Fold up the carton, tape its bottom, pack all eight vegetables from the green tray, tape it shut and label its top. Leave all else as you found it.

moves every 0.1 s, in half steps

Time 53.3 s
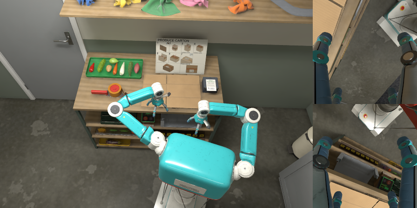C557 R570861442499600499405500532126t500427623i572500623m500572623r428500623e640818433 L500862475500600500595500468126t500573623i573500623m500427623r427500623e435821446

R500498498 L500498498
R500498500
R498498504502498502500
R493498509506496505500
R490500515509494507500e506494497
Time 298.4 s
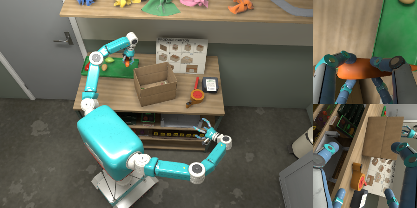C557 R572868437436537567533434568111t500438623i562500623m500562623r438500624e555836352 L444846570476596489424488564037t500521622i528500622m500470622r474500623e397805536

L592456438496488483500i484499494m498519493r520499491e551478476
L598476435496488483500i484499494m498519493r520499491
L600488433496488483500i484499494m498519493r520499491
L603492429496488483500i484499494m498519493r520499491
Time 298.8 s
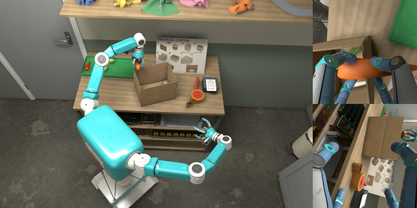C557 R572868437436537567533434568111t500438623i562500623m500562623r438500624e555836352 L465840556489598485418499557037t500521622i528500622m500470622r474500623e408801531

L601494429496488483500i484499494m498519493r520499491
L600498431496488483500i484499494m498519493r520499491
L590510438496490485500i484499494m498519493r520499491
L570534452495492487500i484499494m498519493r520499491
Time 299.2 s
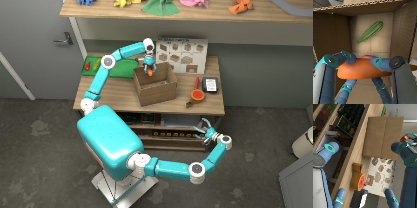C557 R572868437436537567533434568111t500438623i562500623m500562623r438500624e555836352 L487841541501598481414510549037t500521622i528500622m500470622r474500623e419802526

L546564469497494492500i484499494m498519493r519499492
L522594486i485499494m497518493r519499492
L504612496i485499494m497518493r519499492
L498614500i485499494m497518493r519499492e491534525
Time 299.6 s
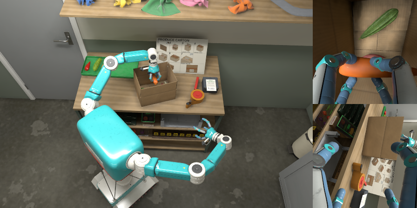C557 R572868437436537567533434568111t500438623i562500623m500562623r438500624e555836352 L494860537505598480413514547036t500520622i526500622m500471622r474500623e420809530

L498610500i485499494m497518493r519499492
L500608498i485499494m497518493r519499492
L498602500i485499495m497518493r519499492
L498588500i485499495m497518493r519499492
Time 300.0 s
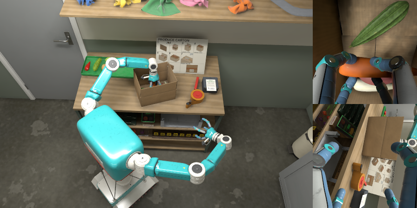C557 R572868437436537567533434568111t500438623i562500623m500562623r438500624e555836352 L493884537505598480413514547036t500520622i526500622m500471622r474500623e421817534

L498570500i485499494m497518493r519499492
L498554500i485499494m497518493r519499492
L498536500i486499494m497518493r519499492
L498516498i486499494m496518493r519499492
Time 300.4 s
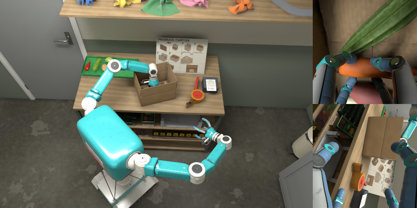C557 R572868437436537567533434568111t500438623i562500623m500562623r438500624e555836352 L493898537505598480413515547036t500520622i526500622m500471622r474500623e422824536

Li486499494m496518493r519499492
Li486499494m496518493r519499492
Li486499494m496518492r519499492
Lt500494497i492500497m498511496r511499496
Lt500499500i499500500m500501500r501500500
